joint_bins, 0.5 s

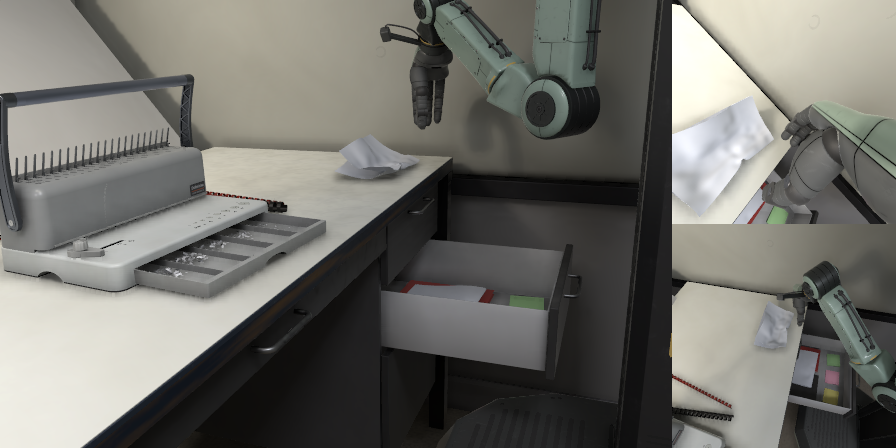R joints 32 -7 134 -21 -99 33, 376 -253 432, 1 5 -100, 28 -96 -5, 79, tips 20 7 149, 27 105 150, 5 105 150, -17 106 145. Torso joints 610. Camera -13 1172 619, 37 -89 -27, -92 -38 -3

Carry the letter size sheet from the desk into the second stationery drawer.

96 151 98 91 105 186 177 128 128 128 128 128 128 128 128 128 128 128 128 128
